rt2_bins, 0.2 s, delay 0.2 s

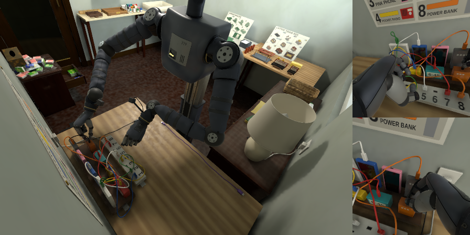R 594 -117 122, 12 48 -87, 99 -6 11, 0, tips 16 39 124, 16 55 126, 7 45 63, -10 43 56, -22 42 51. L 480 37 152, 38 -32 -87, -83 -53 -17, 13, tips 17 -27 107, 17 -66 107, 6 -44 74, -10 -40 66, -22 -39 60. Base. Camera 708 497 856, -56 -42 -72, -69 71 12

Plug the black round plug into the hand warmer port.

0 128 128 129 128 128 128 184 128 124 128 128 133 127 128 128 130 128 127 130 128 128 128 128 128 128 128 128 128 222 128 128 128 128 128 128 128 128 128 128 128 128 128 128 128 128 128 128
